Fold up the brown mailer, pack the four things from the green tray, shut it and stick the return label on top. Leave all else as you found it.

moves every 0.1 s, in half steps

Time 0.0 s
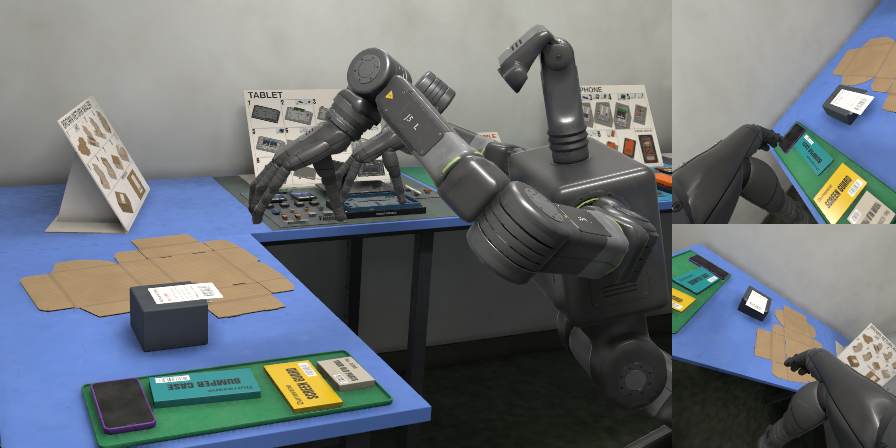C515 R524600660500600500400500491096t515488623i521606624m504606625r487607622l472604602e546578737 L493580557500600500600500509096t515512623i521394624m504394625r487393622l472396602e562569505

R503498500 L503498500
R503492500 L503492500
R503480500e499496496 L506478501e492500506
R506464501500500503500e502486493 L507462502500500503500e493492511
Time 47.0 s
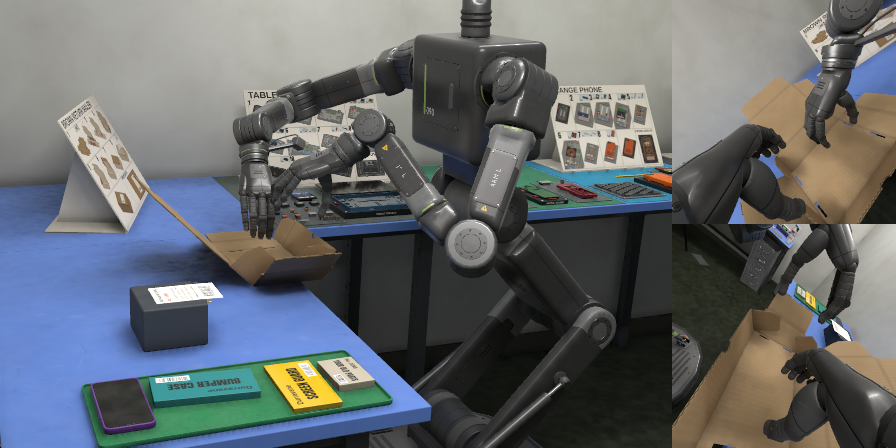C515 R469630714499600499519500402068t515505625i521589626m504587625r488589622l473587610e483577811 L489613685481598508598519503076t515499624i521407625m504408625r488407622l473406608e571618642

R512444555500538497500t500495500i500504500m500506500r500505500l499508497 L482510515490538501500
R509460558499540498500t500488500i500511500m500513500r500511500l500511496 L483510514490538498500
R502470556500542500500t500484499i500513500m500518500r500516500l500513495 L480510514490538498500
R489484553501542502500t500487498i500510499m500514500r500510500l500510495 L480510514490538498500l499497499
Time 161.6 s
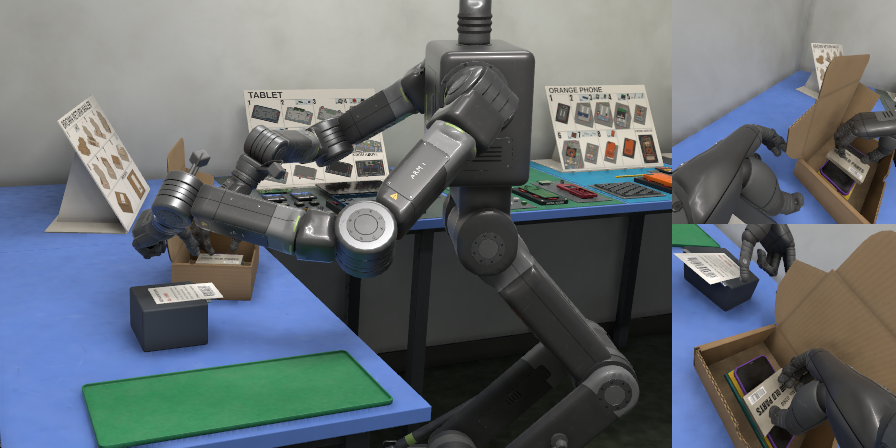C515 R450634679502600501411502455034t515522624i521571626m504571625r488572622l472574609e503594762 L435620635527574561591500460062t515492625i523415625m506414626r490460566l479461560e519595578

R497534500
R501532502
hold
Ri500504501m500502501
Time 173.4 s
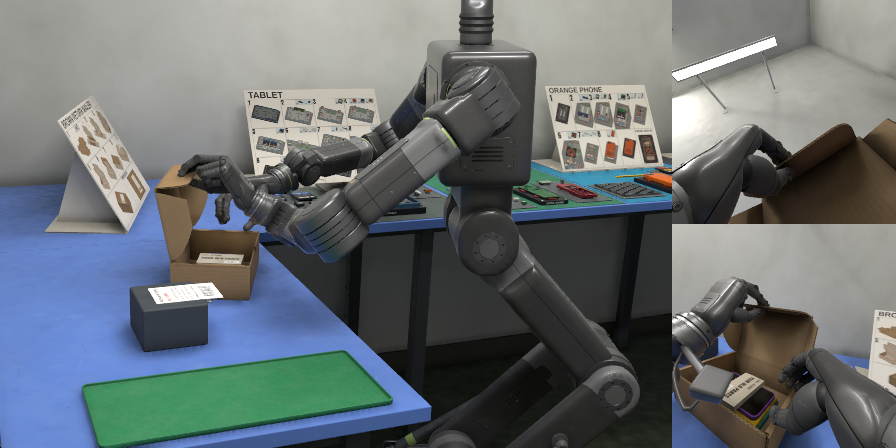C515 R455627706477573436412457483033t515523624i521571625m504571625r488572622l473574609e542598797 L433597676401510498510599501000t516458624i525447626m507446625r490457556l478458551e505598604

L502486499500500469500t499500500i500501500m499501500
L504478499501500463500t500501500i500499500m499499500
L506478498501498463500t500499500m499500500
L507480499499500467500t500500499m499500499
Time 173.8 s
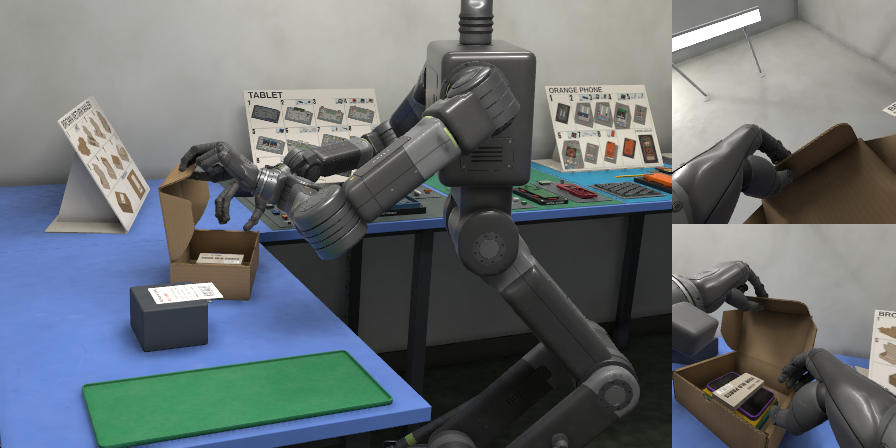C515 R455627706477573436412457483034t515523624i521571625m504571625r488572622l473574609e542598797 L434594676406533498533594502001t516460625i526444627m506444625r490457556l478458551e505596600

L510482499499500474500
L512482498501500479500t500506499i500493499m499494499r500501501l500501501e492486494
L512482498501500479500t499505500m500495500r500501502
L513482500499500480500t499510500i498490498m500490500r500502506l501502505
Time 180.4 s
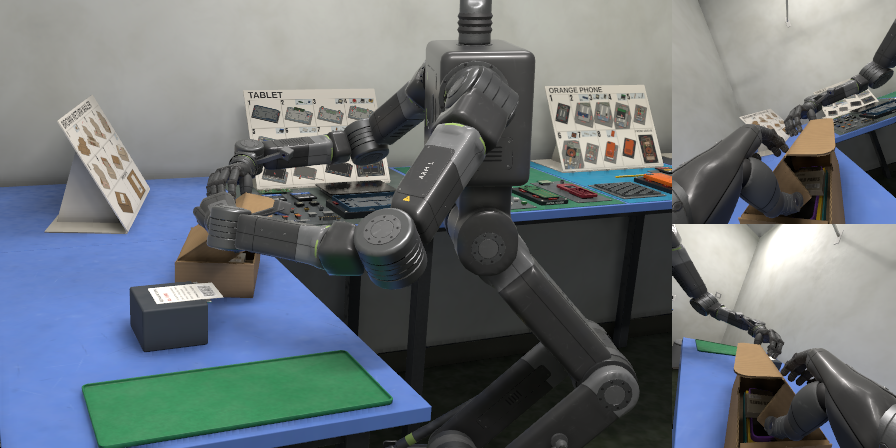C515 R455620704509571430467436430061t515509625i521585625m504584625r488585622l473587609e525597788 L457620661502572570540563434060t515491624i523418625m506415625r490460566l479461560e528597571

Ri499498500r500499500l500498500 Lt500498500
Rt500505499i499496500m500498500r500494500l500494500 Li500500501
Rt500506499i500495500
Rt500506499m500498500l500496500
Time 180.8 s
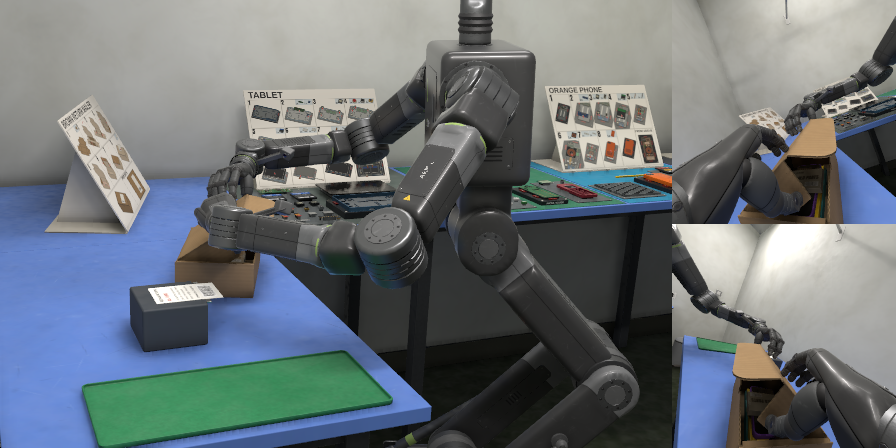C515 R456620704509572431466437430057t515512624i521584625m504583625r488580622l473582609e525597788 L457620661503572569541562433059t515491624i523417626m506415625r490460566l479461560e528596571

Rt500506500i500494500m500497500r500496500l500497500 Li500500499
Ri500494500m500496500l500497500 Li500500499
Rt500503500r500497500l500497500
R501500502503500500500t500501500r500497500l500497500 Lt500499500i500499500
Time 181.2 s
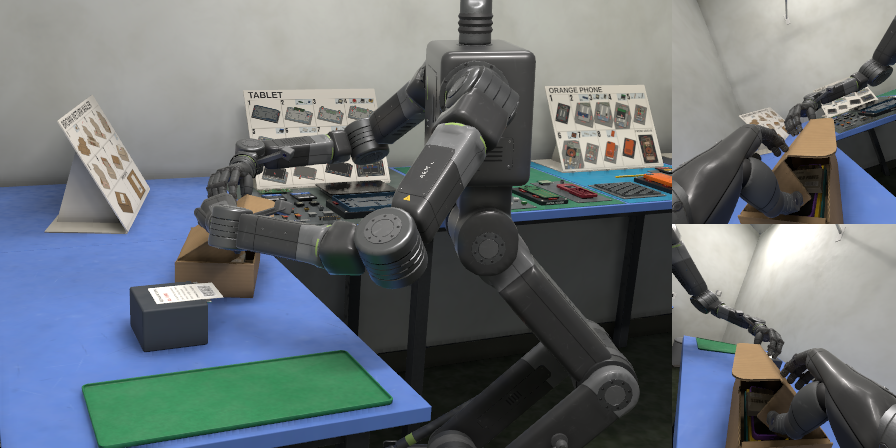C515 R456620704509572431466437430051t515515624i521582625m504579625r488576622l473578609e525597788 L457620661503572569541562433059t515490624i523417625m506415625r490460566l479461560e528596571

R498496504510506497500t499499500i500496500r500498500 L500496500489494493500t500500501
R495492509521514491500 L500492500479488484500t500501500i500498500
R490488513527518488500t499499500i500497500 L500488497472482479500e472430466
R490490513528520487500t500499500m500501500 L500490497471482477500m500499500
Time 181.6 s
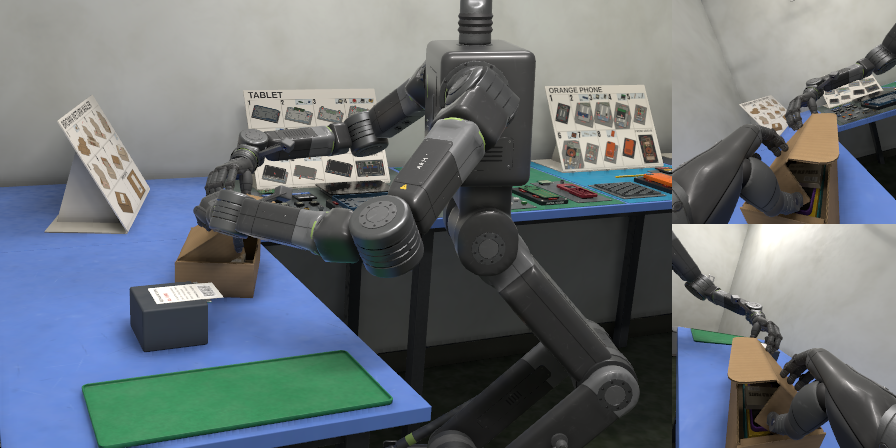C515 R454619706508579439458447426051t515514624i521581625m504579625r488574622l473576609e525592792 L457620661505579560550550430061t515491625i523415625m506415625r490460566l479461560e525589567

R489488512528520487500 L499492496468482477500t500501500i500499500
R491488510527520485500t501499500i500501500m500502500r500507500l500507500 L499492496468482477500
R488488510528520487500t500496500i500505500m500505500r500510500l500508500e478444518 L499492496470482476500m500499500
R491490508522518489500t500496500 L500494500475484479500
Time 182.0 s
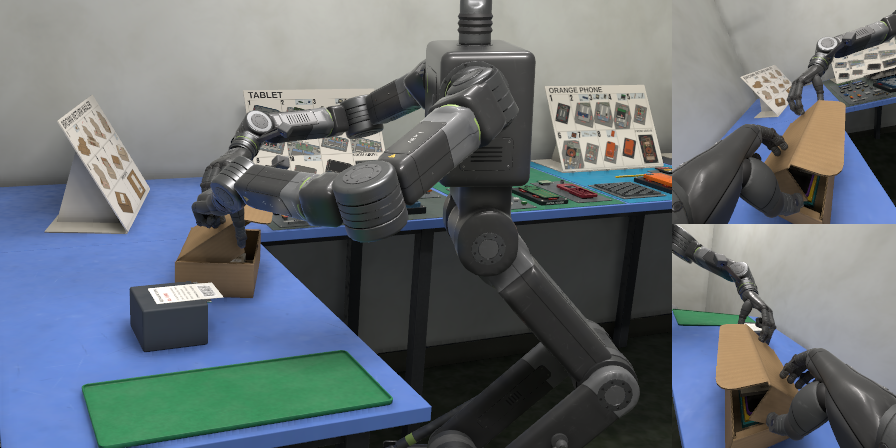C515 R452618709509588454443467425053t515513624i521581625m504581625r488580622l473582609e521582796 L457619659512589544565526429064t515492625i524413625m506414625r490460566l479461560e518575564

R495492504513510494500r500505500l500504500 L501496502
Rl500503500 L503498500495496497500i500501501
hold
hold
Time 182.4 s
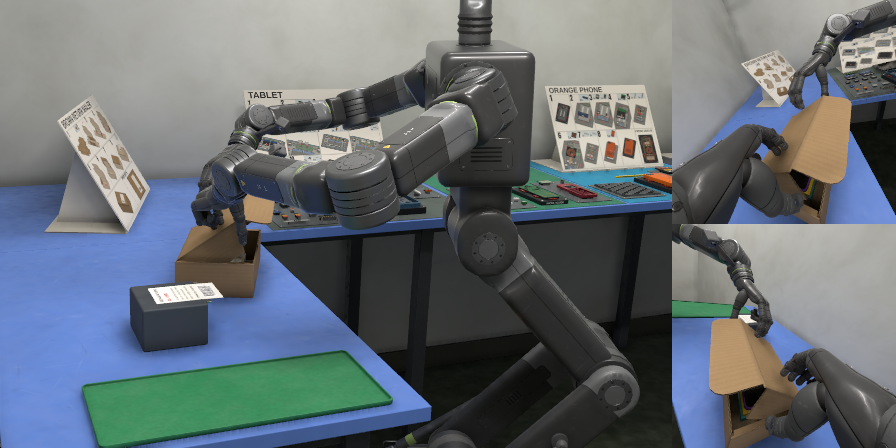C515 R451618709509591459439473425060t515510624i521584625m504584625r488585622l473587609e520578797 L457618659515591539570518431064t515492625i524413626m506413625r490460566l479461560e516573565

L502498499t500501500i500501500m500499500
R495496497506498501500 L500496500493496495500
R486494493511496504500 L500494500485492489500
R482492491514494504500 L500492500481490487500
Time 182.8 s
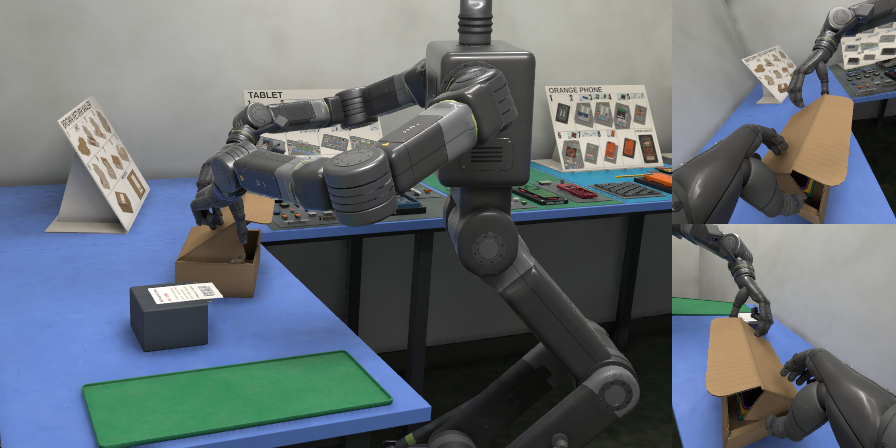C515 R450618709509592461440474424060t515510624i521584625m504584625r488585622l473587609e518578796 L456618659516592537571515431065t515493625i524413626m506413625r490460566l479461560e515571565

R483496488515492506500 L502492499480490485500t500503500i499499500m500498500
R476496481516486510500 L504488502476492481500
R469496472519480513500 L505484503471490477500t500504500i499498500m500497500
R463496465520476515500 L505484506468490474500i500498500m500498500
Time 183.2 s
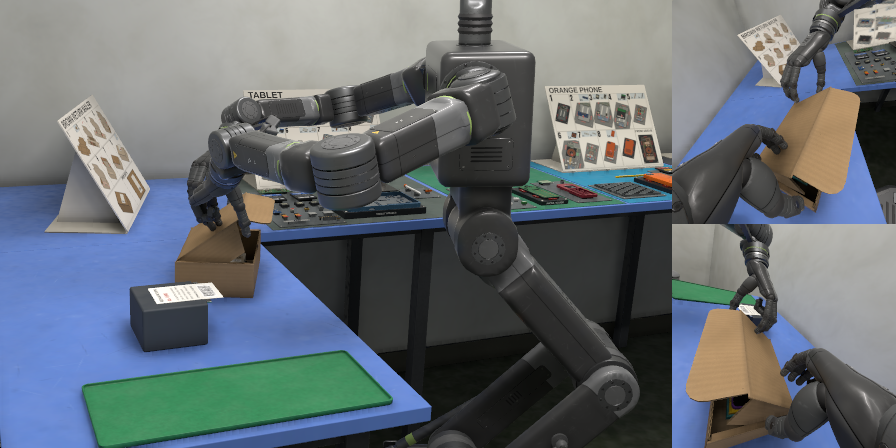C515 R445617706506596474449480416060t515510624i521584625m504584625r488585622l473587609e511577790 L457616659527594522577493436071t515496625i523410626m506410625r490460566l479461560e509566569

R461496465521474516500 L506484508468488474500t500503500i500497500m500497500
R462498467520474517500 L509484511472486479500i500497500
R465500467520474517500 L511486517474480485500t500503500i500497500m500498501
R465506461520474517500 L515488524478472492500i500497500
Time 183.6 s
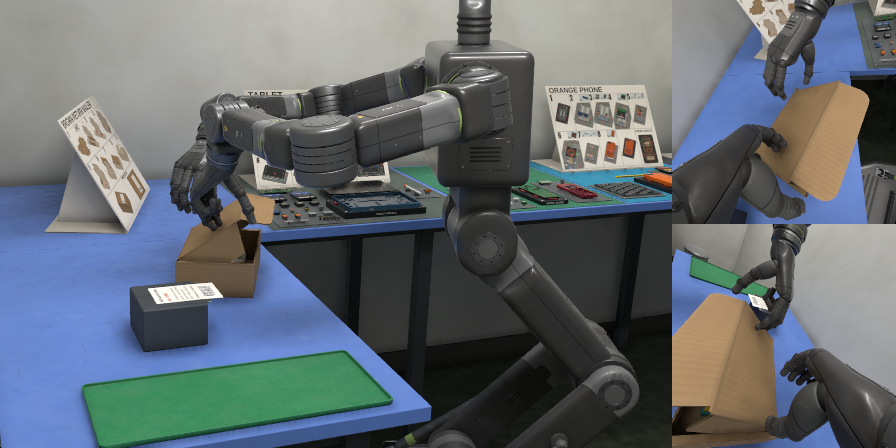C515 R436618699499599488467488406060t515510624i521584625m504584625r488585622l473587609e501575779 L458613660540591508580469449078t515499625i523406626m506406625r490460566l479461560e501560577

R464514457518472519500 L517490530480466498500
R463526453517472520500 L517492536483464504500i501500500e474478537
R463538450515474521500 L515496540485464507500t500499500i500502500m500502500e472478544
R467544452512476521500 L512498545488462507500t501494501l500500499
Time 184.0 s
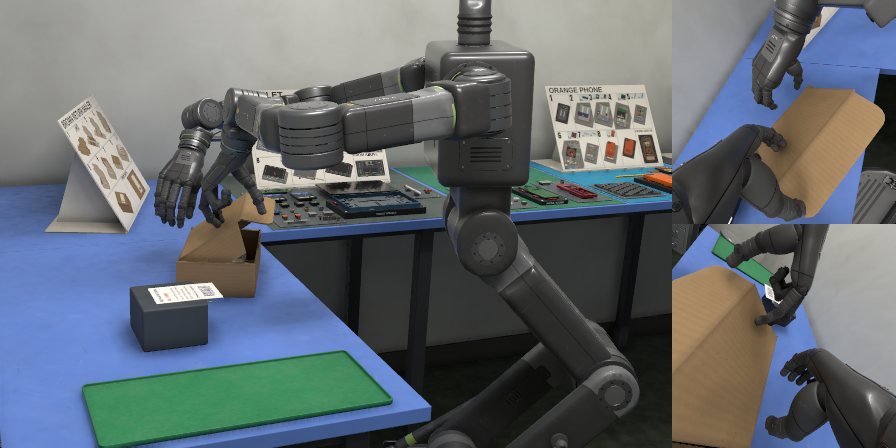C515 R428623691487599498487497401060t515510624i521584625m504584625r488585622l473587609e494575765 L461612667537593506590466474080t515500625i524405626m506405626r490460566l479461560e496556584

R475546458510480518500 L510498546488462507500t501485501i499506501m500507500r500500497l501500497
R491550471506488510500 L510500546489462509500t501477499i499511501m500511499
R506552482 L510502544489466512500t501478498i499511500m500512499r500500497
R519538492e507516502 L513506531492478522500t500512499i501497499m501498500r500500502l500500502
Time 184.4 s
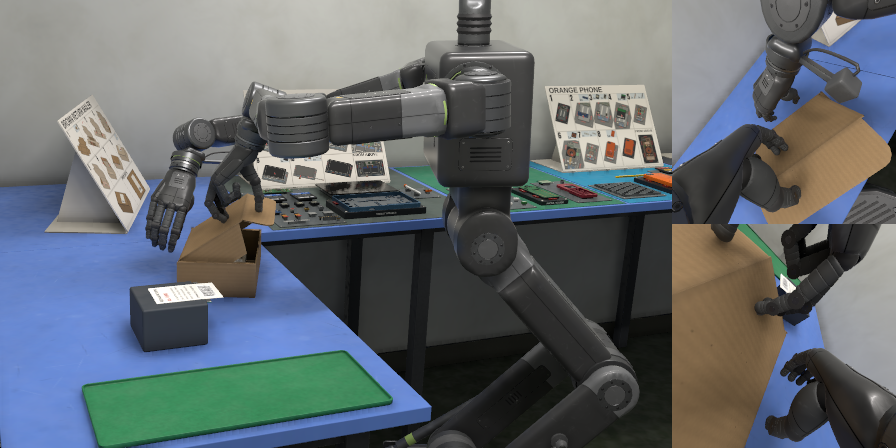C515 R425632684480598501496501400060t515510624i521584625m504584625r488585622l473587609e492579756 L461612674530595507595470498055t516483625i523413626m506412625r490460563l479461557e491555595

R526516497498500501500e507506515 L513506518493490529500i501492499m501493501r500500502l500500502
R521502501 L509506505496498524500t499520500m501491500
Lm501494500r500500501l500500501
Lt500503500m500499500r500500501
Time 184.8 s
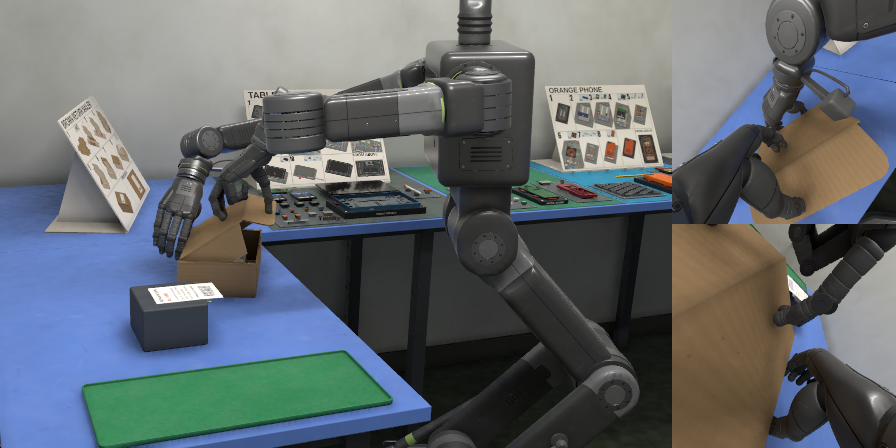C515 R428636684479598501496500400060t515510624i521584625m504584625r488585622l473587609e493579759 L463614678514599505599485506076t515498624i524408625m507406625r490460565l479461559e490555598

R502498499 Lt500502500m500501500
Lm499503500
L503498500
hold
R504496499t501500500 L504498499
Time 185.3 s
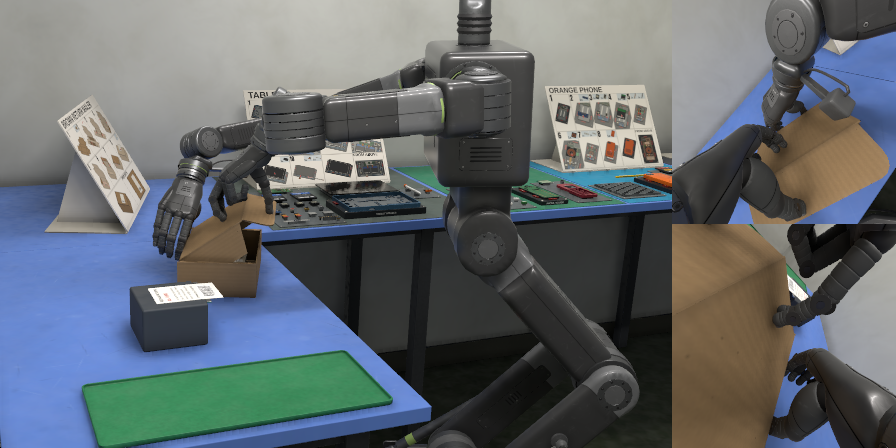C515 R428636684479598501496500400060t515510624i521584625m504584625r488585622l473587609e493579759 L462614678515599505599485506077t515500624i524408625m506408625r490460566l479461560e490555598

hold
hold
hold
L504506499497500515500t499499500
L504512499497500531500t500498500i500502500m500502500
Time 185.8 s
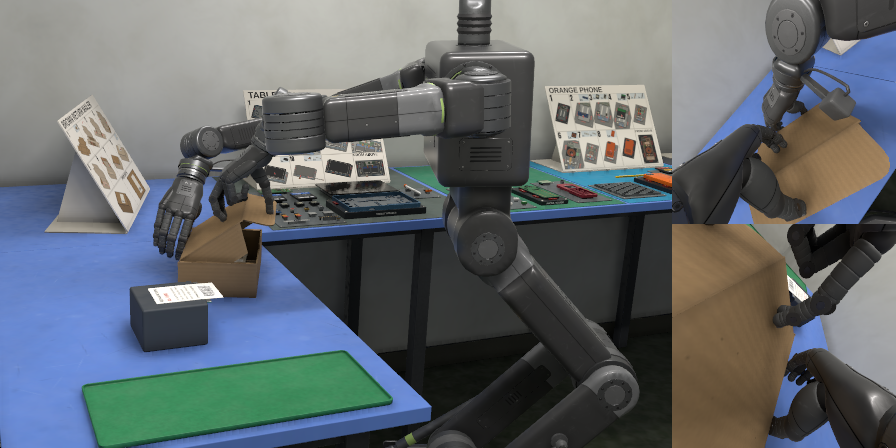C515 R428635684479598501496500400060t515510624i521584625m504584625r488585622l473587609e493579759 L462614677512599504599488506078t515500624i524408625m506408625r490460566l479461560e490555598

Rt501499500 L506514501498500538500t500495500
L503512500499500540500t500486501i500507501m500507500r500500498l500500498e498510510
L503512500498500541500t501474499i499513500m500513499r500500497l501500497
L500512500498500541500t501470498i499515500m500514498
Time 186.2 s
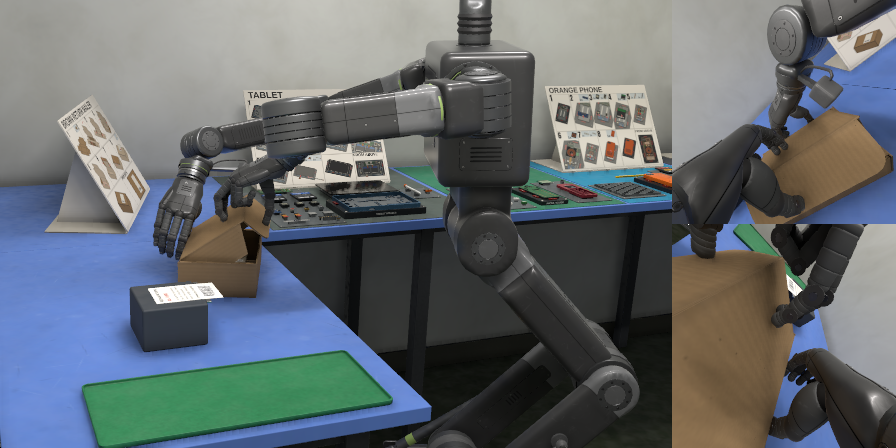C515 R428635684479598501496500400060t515509624i521584625m504584625r488585622l473587609e493579759 L462617678485599503599515506062t515492625i524415626m506414625r490460564l478461558e489557600

L497510500498498535500t501482498i499507499m500507499r500500497l501499497
L497510500500498528500t500489498i500510499m500510499r500500497
L496508498499498524500t500497499i500506499m500506500l500500498
L496506498498500523500t500499500i500503500m500503500l500500499
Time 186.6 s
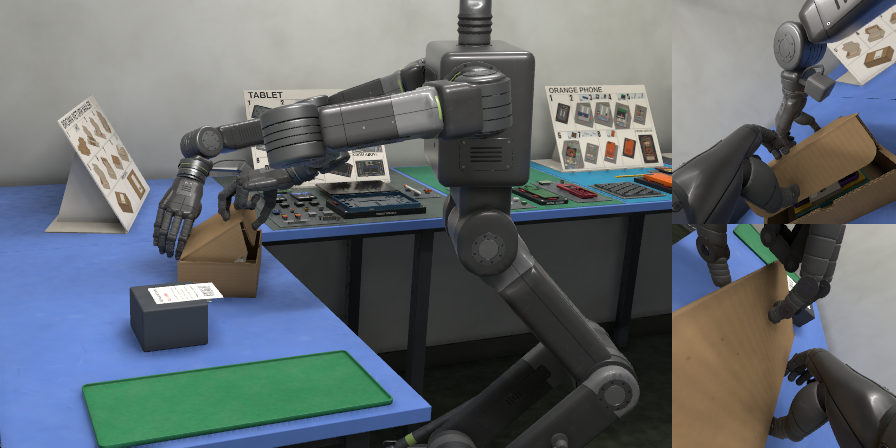C515 R428635684479598501496500400060t515509624i521584625m504584625r488585622l473587609e493579759 L461618678465594502593535506043t515481624i523423625m506423624r490460561l479460555e489561603

L494506499497500518500t500499500i500498500m500498500r500500501
L494504499499498514500t500497500l500500501e497504513
L493504498499498511500i500498500m500498500
L493502498499498511500t500501500i500502500m500502501r500500505l500501505
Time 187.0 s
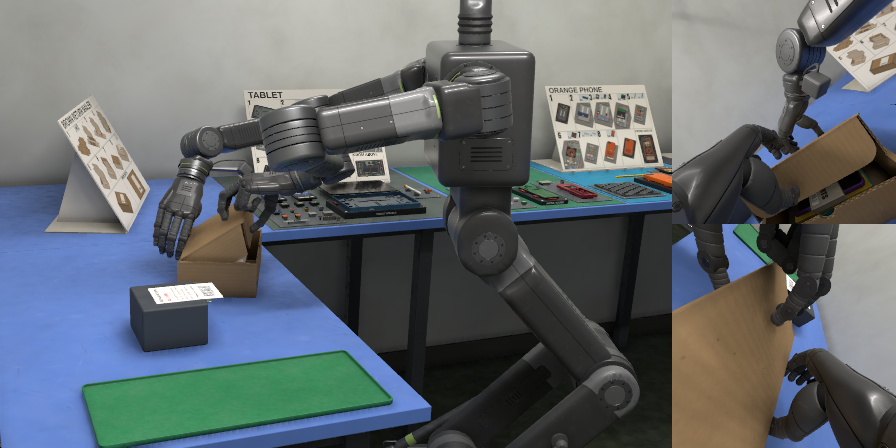C515 R428635684479598501496500400060t515509624i521584625m504584625r488585622l473587609e493579759 L460619678455589501589545506046t515483624i523422625m506421624r490460562l479460555e488563605

L496502498499498508500t501496500m500501501r500500504
L496504498499498508500t501493499i500503500m500502500r500500502l500500502
Ri501500500 L500510497499498508500i500502500r500499498l500499499
L504518499499498511500l501499498
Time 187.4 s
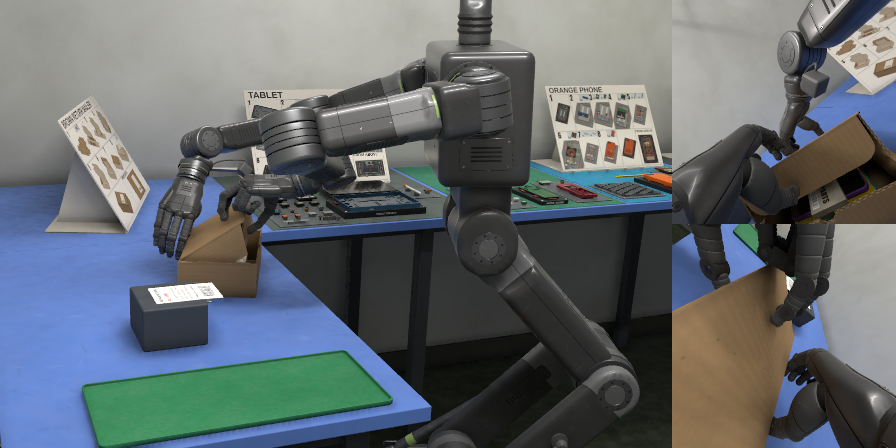C515 R428635684479598501496500400060t515509624i521584625m504584625r488585622l473587609e493579759 L459620678450587500587550507042t515480624i523424625m506423625r490460565l478461558e488564607

L509524498499498511500
L509526498499498511500
L509522498500500500500t501495500i500502500m500502500l500500499
L507518499499500490500i500503500e502502499
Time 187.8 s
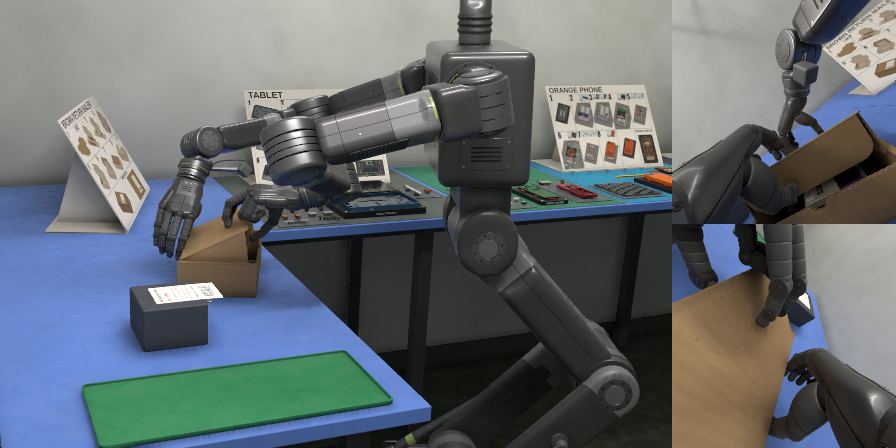C515 R428635684479598501496500400060t515509624i521584625m504584625r488585622l473587609e493579759 L461624678446584500584554507041t515480624i523424625m506423625r490459563l479460557e489569609

L504510499500500487500e499496496
L502506499t501493499e499498498
Le500500497
Rt501500501i501500501
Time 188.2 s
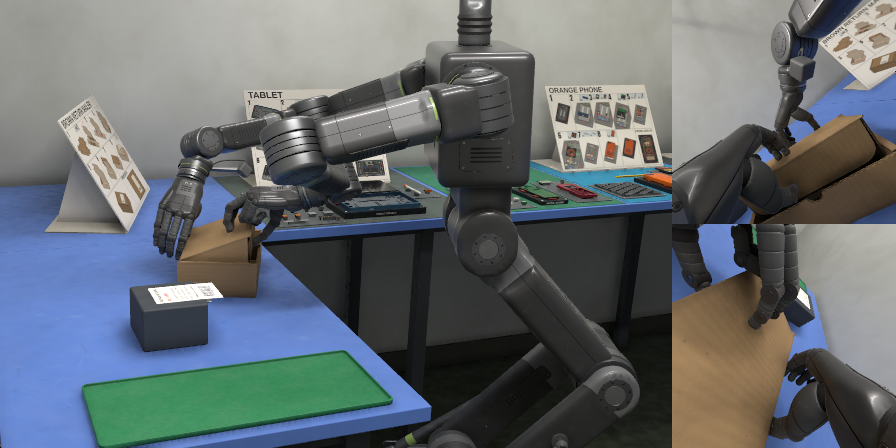C515 R428635684479598501496500400060t515509624i521584625m504584625r488585622l473587609e493579759 L462625678450587500586550507042t515481624i523425625m506423625r490459563l479460557e489568608

hold
L500502497499500490500t500496500i500501500m500501500
Ri500499500 L503504497501500476500t499500500i500499500m499500500
Rt501501500 L504504499502500462500t500501500m500499500
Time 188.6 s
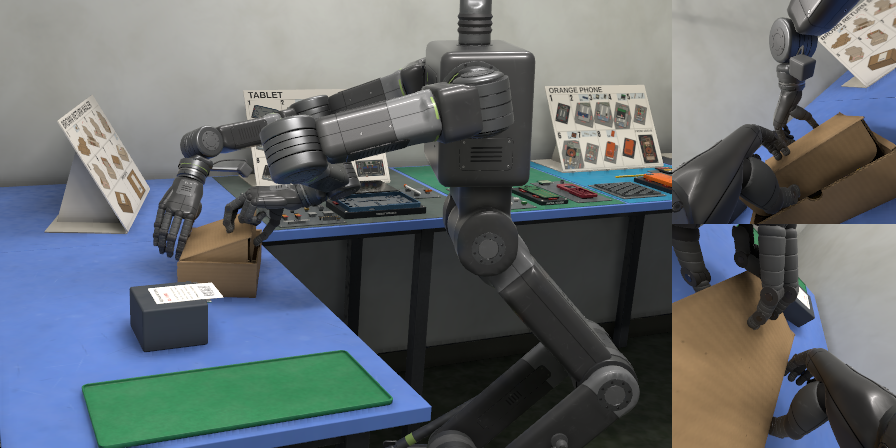C515 R428635684479598501496500400061t515508625i521585626m504584625r488585622l473587609e493579759 L463625678456590500589544507044t515482624i523424625m506422625r490459563l479460557e489567607

L506504498504500458500e503480472
Ri500499499 L505504496503500456500
Rt501501499 L506506498501502457500
L504508499501500457500
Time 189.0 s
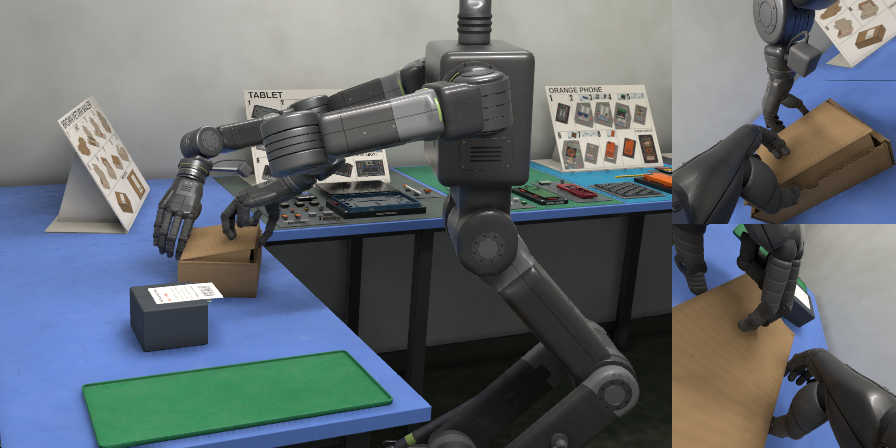C515 R428635684479598501496500400060t515509625i521584625m504584625r488585622l473587609e493579759 L464627678483599502598517507046t515482624i523423625m506420625r490459563l479460557e490564602

L503508500504500458500m500503500
L502510499504500458500i500499500m500502500e501490486
L502512499504500458500t500501500m500502500e501492492
Rt500499500i500501500 L502510499502500467500
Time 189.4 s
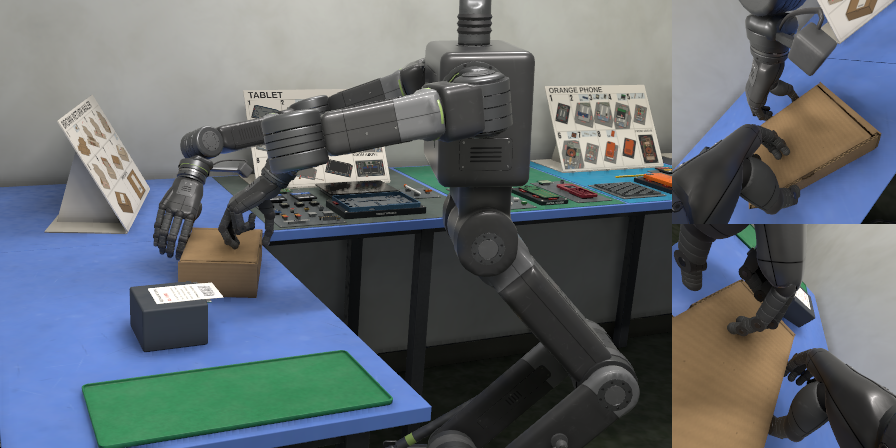C515 R429636684479598501496500400059t515510624i521584625m504584625r488585622l473587609e493579759 L465629678512599504599488507045t515482624i523423625m506421625r490459563l479460557e490562600

L502504499502500483500
L504504499
hold
Li500501500
R500496500 L504498499t500498500i501502500m500503500r500501503l500501503
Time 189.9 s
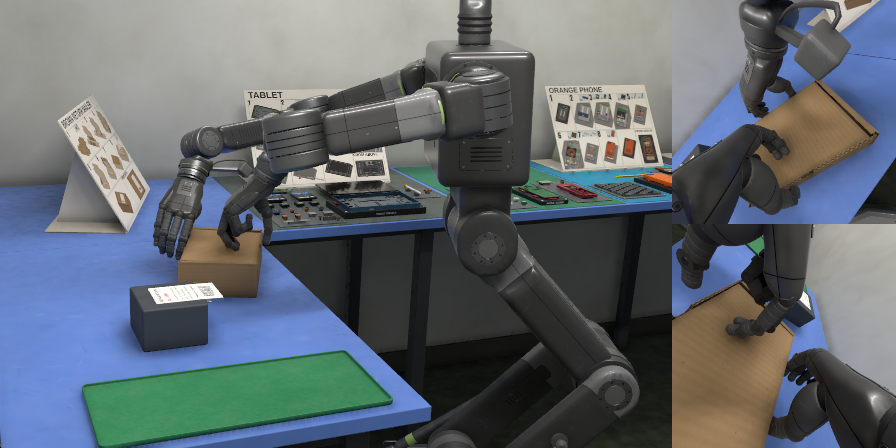C515 R429635684479598501496500400060t515509624i521584625m504584625r488585622l473587609e493579759 L465629678519598505598481507046t515483624i523422625m506422625r490459563l479460557e490562599

R494494499 L506466492498500501500t500495500i501505500m500504500
R492490499 L509432482498498507500m500504500
R490486501 L513432466495496519500t500496500i500505500m500504500
R493482501 L519464451492494530500t500497500i500504500m500504500e507474471
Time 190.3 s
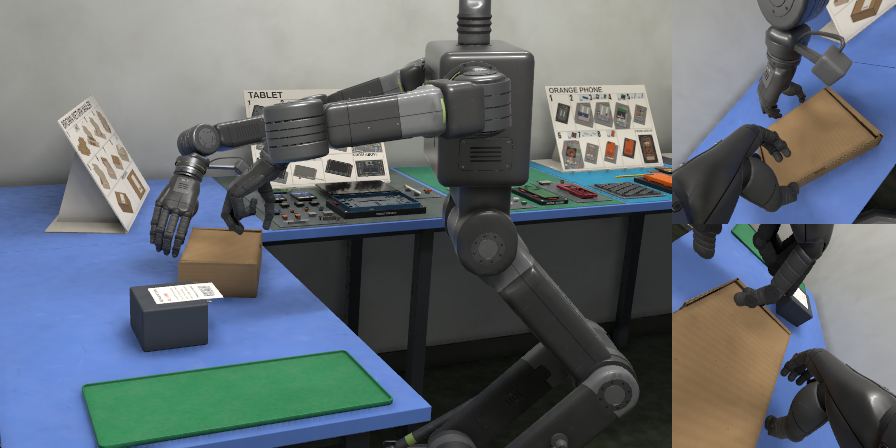C515 R427634684479598501496500400060t515509624i521584625m504584625r488585622l473587609e493579758 L467619673511599503599489509036t515478624i524428625m506427625r490460566l479461559e491557596

R494478502 L520490439489492537500t500497500m500504500
R497472503 L520498436489492540500t500497500i499502500m500501500
R498470504 L522498435489492540500t501486497i499507499m500506499r500499498l500499498
R501470504 L523500434491492539500t500498500i500501500m500501500r500499500l501500500
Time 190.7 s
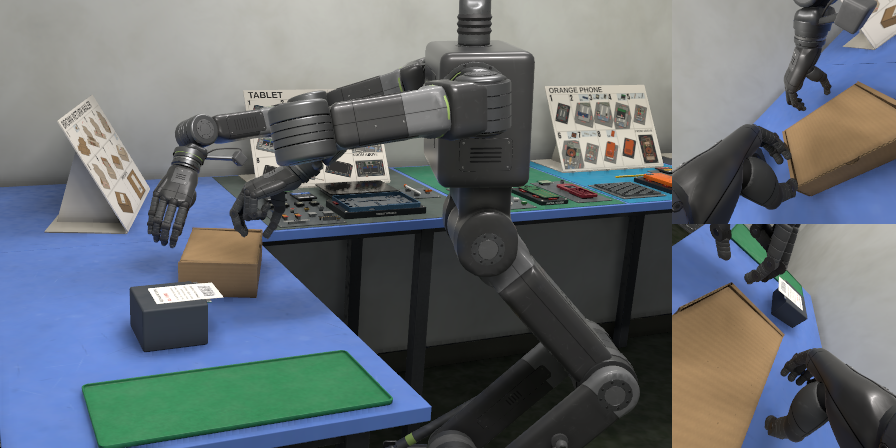C515 R426629684479598501496500400060t515509624i521584625m504584625r488585622l473587609e492577758 L470619660483599496597517514023t515470623i523433625m506432624r490460565l478461559e493557590

R503470503 L522502435489490537500t501490498i500506499m500506499r500500498l501500499e510512481
R503472503 L521502441490492535500t499507502i500497501m500498501r500500501l500500501e510516487
R501482502 L513500463494496524500t500506501e519540479
R501492502 L508500485498498510500l500500501e529566476
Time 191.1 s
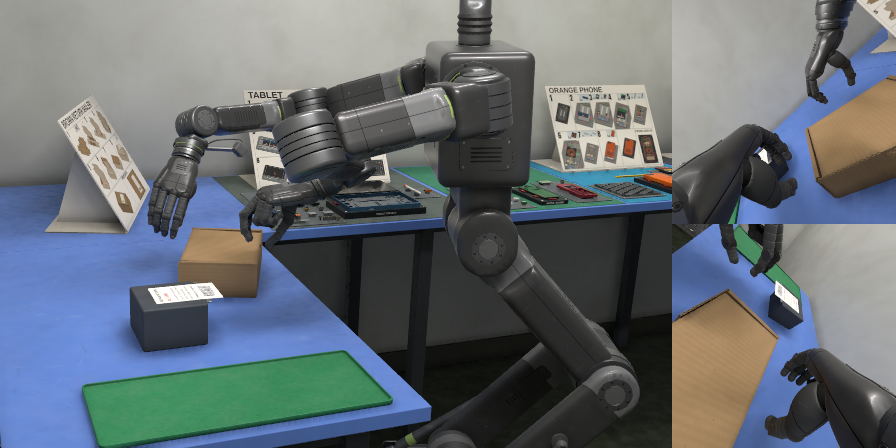C515 R426625685479598501496500400060t515509624i521584625m504584625r488585622l473587609e491575759 L472619650464593490591537517027t515474624i523432626m506431625r490460565l478461559e496561585

Le535580476
Lt500501500e540582480
L500498500e543580483
Le545576488
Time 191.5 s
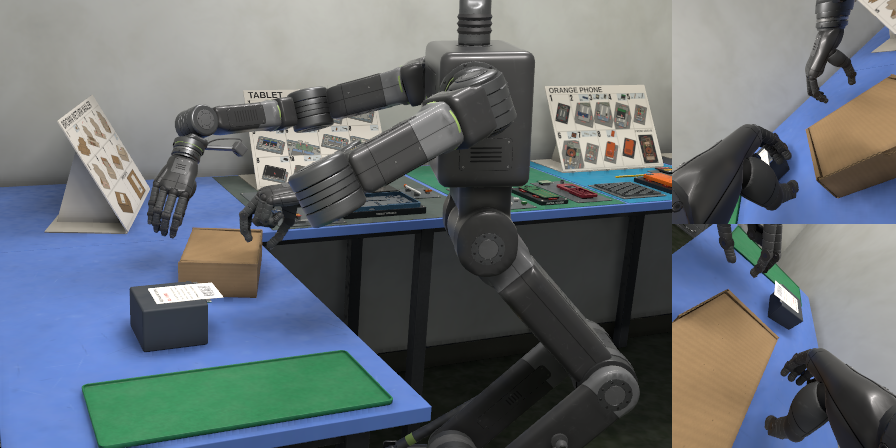C515 R426625685479598501496500400060t515509624i521584625m504584625r488585622l473587609e491574759 L472619650465593490591537517030t515476624i523431626m506431625r490459566l479461560e504577581

Le547576494
Le548574499
Le551572505
Le555572509
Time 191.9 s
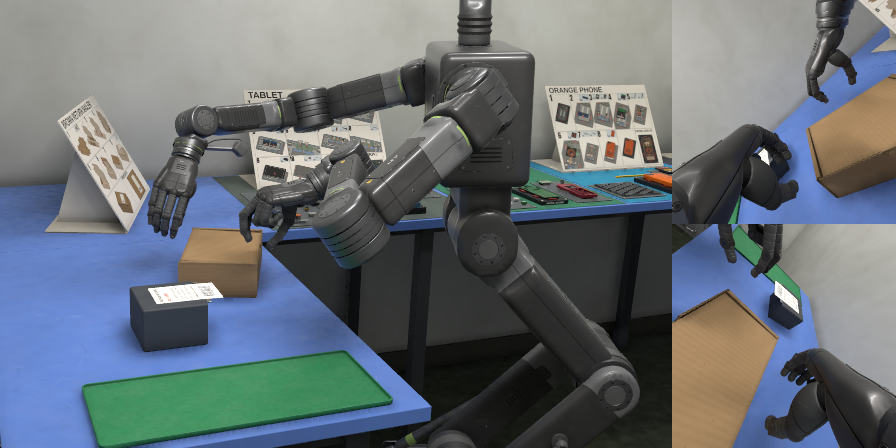C515 R426625685479598501496500400060t515509624i521584625m504584625r488585622l473587609e491575759 L472619650465593490592536517030t515476624i523431626m506431625r490459566l479461560e513592581

Le556570514
Le558568519
Le560566525
Le562564531
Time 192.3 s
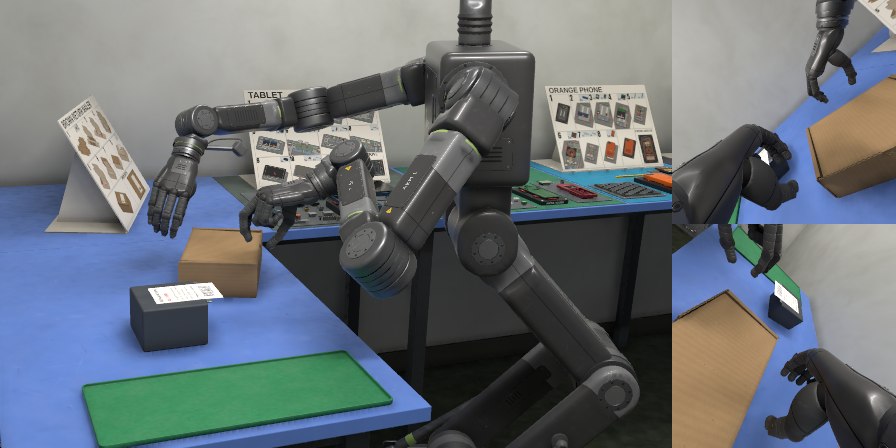C515 R426625685479598501496500400060t515509624i521584625m504584625r488585622l473587609e491574759 L472619650465593490592536517030t515476624i523431626m506431625r490459566l479461560e525606584

Le565564537
Le567560543
Le569556549
Le571554558
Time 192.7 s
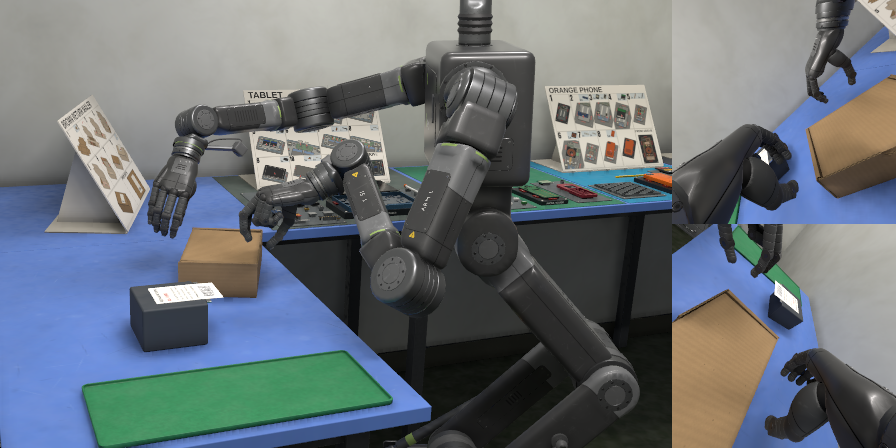C515 R426625685479598501496500400060t515509624i521584625m504584625r488585622l473587609e491574759 L472619650465593490592536517030t515476624i523431626m506431625r490459566l479461560e538618593

Le574550564
Le575544571
R504492502t500506500i500494500m500495500r500494500l500495500 L507500486498498510500e576528541
R507484502t500512500i500488500m500489500r500489500l500489500 L514502460494494524500e578508482
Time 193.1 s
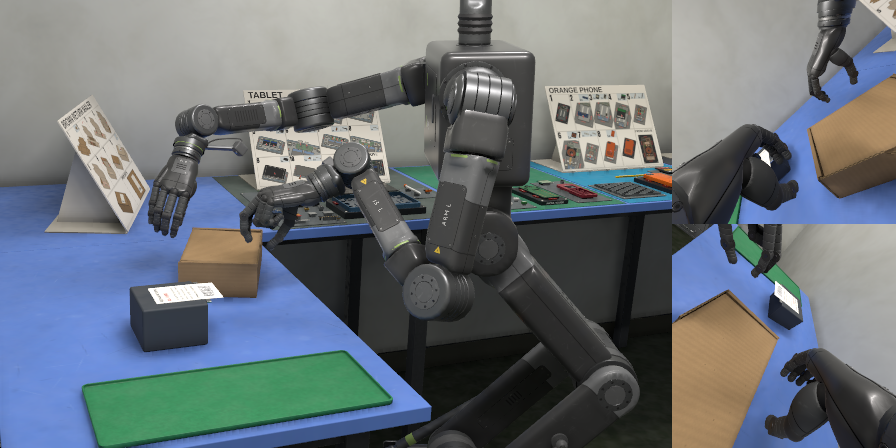C515 R426624685479598501496500400055t515512624i521582625m504582625r488582622l473584609e491574759 L473619648462592488590540517030t515476624i523431626m506431625r490459566l479461560e552626605

R511478504500500497500t500512500i500488500m500488500r500488500l499489500 L518502441491492536500e580490433
R513476503499500493500t500511500i500488500m500488500r500488500l499490500 L522502435489492540500e578478419
R515480503498502488500t500509500i500496500m500495500r500495500l500496500 L522502435489492540500e575472422
R518482503498502488500t499502500i500496500m500495500r500495500l500496500 L522502435489492540500e568466428
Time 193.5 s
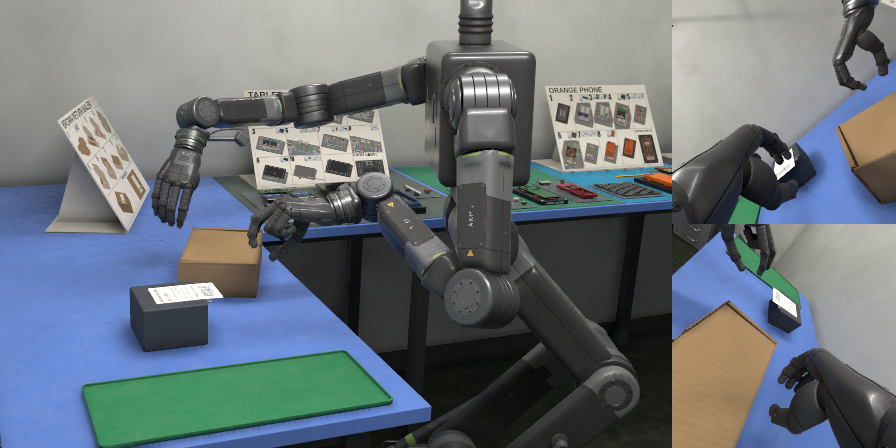C515 R429620686485599500495500400029t516525624i521569625m504570625r488570622l472573609e491573761 L476619635440577479575564518030t515476624i523431626m506431625r490459566l479461560e568623591

R519486505498502488500t499502500i500497500m500497500l500496500 L517506439489490540500e558464439
R521486506498502488500t500501500i500498500m500499500 L509510443491490539500e546468452
R519484505498502488500t501514497i500493499m500497499 L499518452491492539500e528478471
R519486505498502488500t500501500i500501500m500499500 L485528463489492540500e509494490
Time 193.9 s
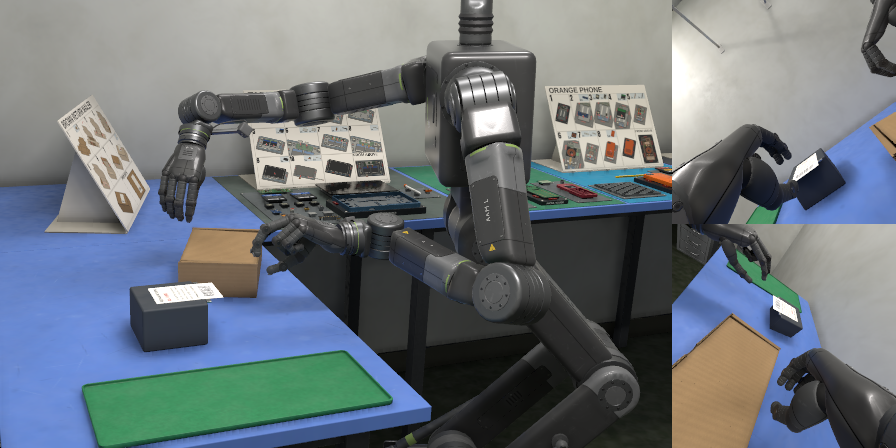C515 R433618686493600499494499400019t515531623i521565625m504567625r488567622l472569609e492572763 L476621623423556470554583517030t515476624i523431626m506431625r490459566l479461560e577617581

R519486505498502488500t501510497i500494498m500496499 L474538475489492540500e491508510
R521488506500502487500t499495502i500502501m500500501 L466542481491490539500e474518525
R517488504499502490500t500496501 L470536489493492532500e474518525
L483516496
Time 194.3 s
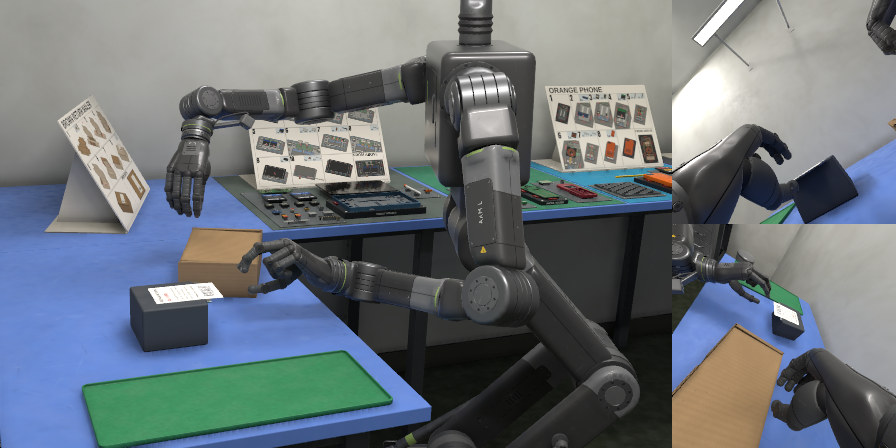C515 R436615687500600499493499400022t515529624i521566626m504566625r488567622l472569609e492571764 L470628620414534463531594514030t515476624i523431626m506431625r490459566l479461560e574619584

Ri500501500m500501500
R503498500
hold
L496500498t500498500i500502500m500502500
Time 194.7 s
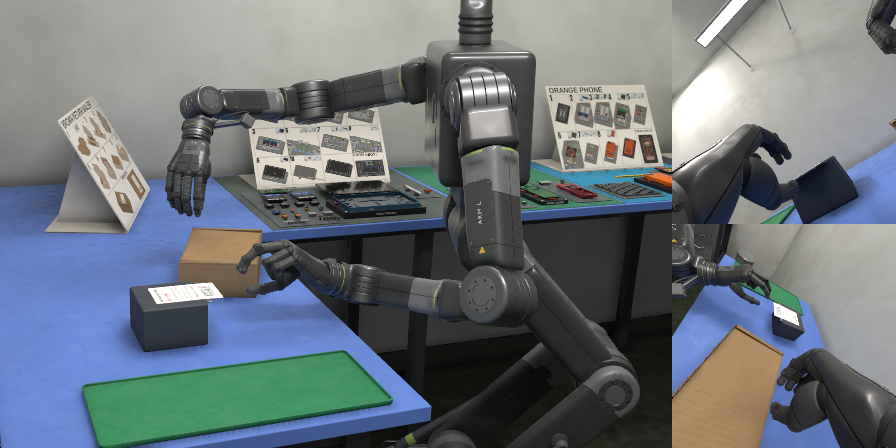C515 R437615687500600499493499400024t515527624i521566625m504566625r488567622l472569609e492571764 L470628620414534463531594514030t515476624i523431626m506431625r490459566l479461560e573619585

L472510492t500495499i500503499
L447518487t500498500i500501500
L443514485
L454506486
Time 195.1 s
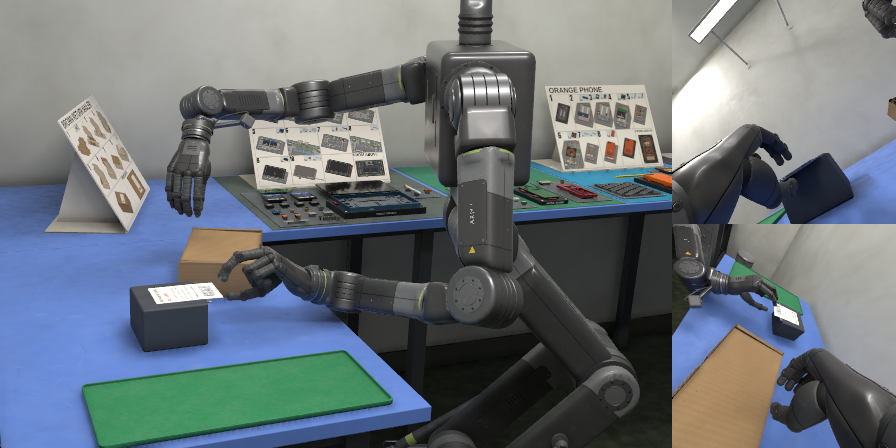C515 R437615687500600499493499400024t515527624i521566625m504566625r488567622l472569609e492571764 L461631617414534463531594514026t515473624i523432626m506432625r490459566l479461560e568620586

L464502485
L467500486
L480498491
hold
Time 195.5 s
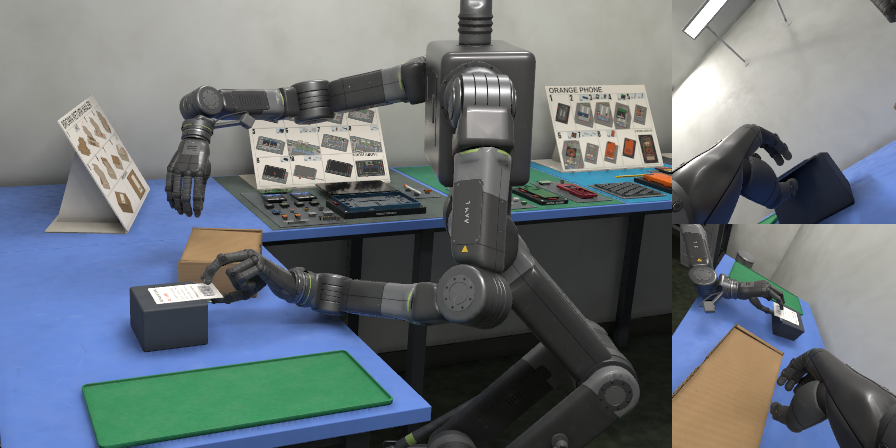C515 R437615687500600499493499400024t515527624i521566625m504566625r488567622l472569609e492571764 L455631614414534463531594514026t515474624i523432626m506432625r490459566l479461560e564621586

hold
Lt500498500i500504500m500503500
Lt500496500i500506500m500505500
Lt500496500i500506500
Lt500496500i500506500m500505500
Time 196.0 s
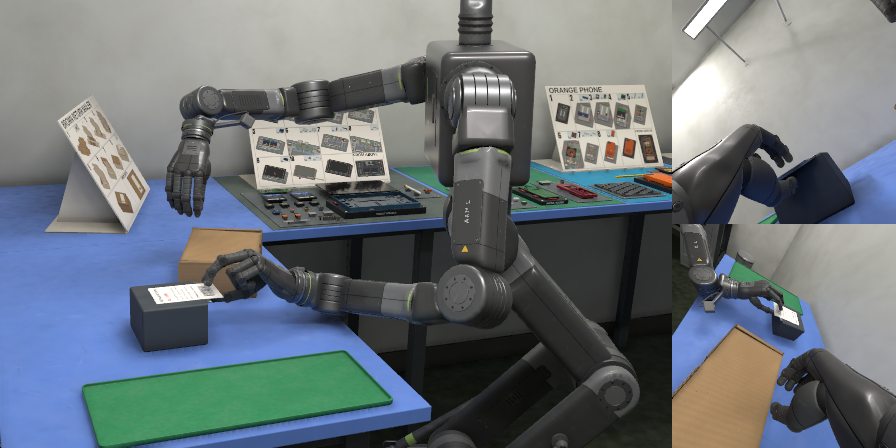C515 R437615687500600499493499400024t515527624i521566625m504566625r488567622l472569609e492571764 L455631614414534463531594514018t515470624i523437626m506437625r490459566l479461560e564620586

Lt500496500i500506500m500505500
Lt500496500i500506499m500505500
Lt500496500i500507499m500505500
Lt500496500i500506500m500505500
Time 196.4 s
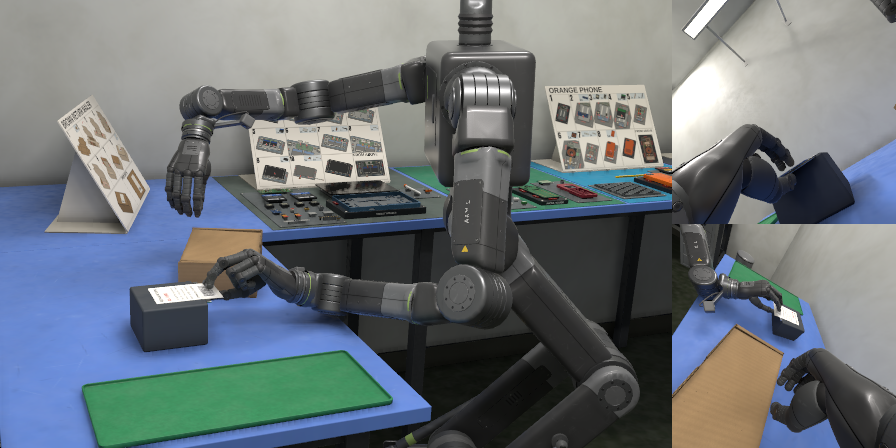C515 R437615687500600499493499400024t515527624i521566625m504566625r488567622l472569609e492571764 L455631614414534463531594514008t515466624i523444625m506442625r490459566l479461560e564620586

Lt500496500m500505500
Lt500495500i500503500m500505500
Lt500495500m500504500
Lt500499499i500503499m500500499
